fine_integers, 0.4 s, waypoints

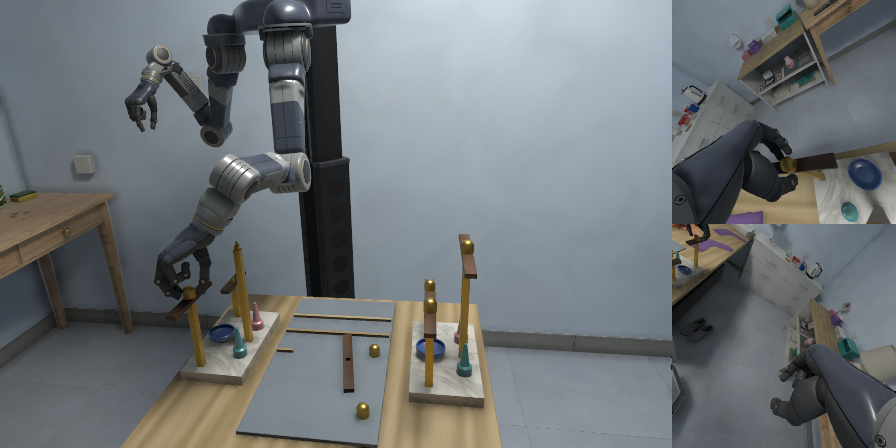R 331 -327 400, -1 -1 -100, 86 50 -1, 15, tips 15 26 124, 15 68 125, 6 43 74, -10 41 66, -21 39 59. L 466 478 193, -1 0 -100, -91 41 1, 28, tips 15 -25 125, 24 -68 126, 6 -68 125, -10 -41 60, -22 -39 55. Base. Camera 651 1322 605, -49 -80 -34, -84 54 -5
33060,-32720,40043,-15641,-27227,129,1486,1456,2575,12448,1529,6803,12530,617,4318,7424,-962,4053,6552,-2102,3913,5917,46633,47758,19295,17057,-26327,-103,2770,1513,-2530,12468,2396,-6826,12565,603,-6774,12492,-975,-4065,5971,-2156,-3929,5463,0,0,0

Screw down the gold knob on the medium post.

33147,-32777,39998,-15632,-27213,113,1502,1462,2584,12449,1519,6760,12526,611,4334,7450,-970,4056,6504,-2150,3910,5865,46762,47660,19388,26251,-17090,-76,2773,1526,-2488,12470,2395,-6899,12562,599,-6747,12493,-973,-4029,6378,-2112,-3826,5855,-5,-5,0
